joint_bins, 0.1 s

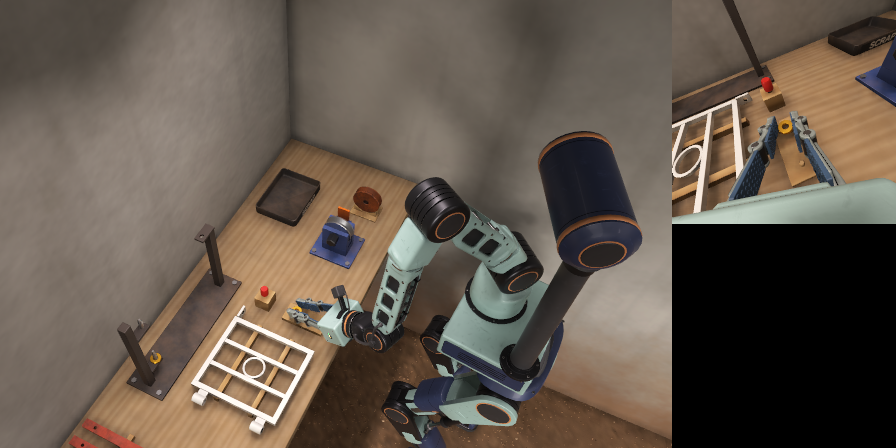R joints -50 35 9 136 -111 59 -12, 436 249 48, 84 -9 -53, -11 -99 0, 24. Torso joints 335. Camera -7 896 1387, 30 -54 -79, -86 -51 3

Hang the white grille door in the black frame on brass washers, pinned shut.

129 119 129 126 134 123 115 29 128
